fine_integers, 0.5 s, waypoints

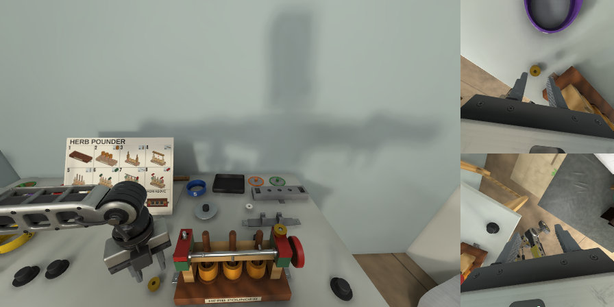R 318 -359 151, 0 0 -100, -48 -88 0, 69. L 281 260 68, 0 0 -100, 72 -70 0, 39. Base. Camera 128 24 476, 87 23 -44, 26 -97 0
31846,-35947,15059,-30446,7703,53,6903,28142,26012,6769,28932,12195,-64,3904,0,0,0

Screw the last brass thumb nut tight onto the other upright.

31869,-35948,15048,-30452,7703,51,6903,27666,26114,1955,28824,12447,-64,3904,0,0,0
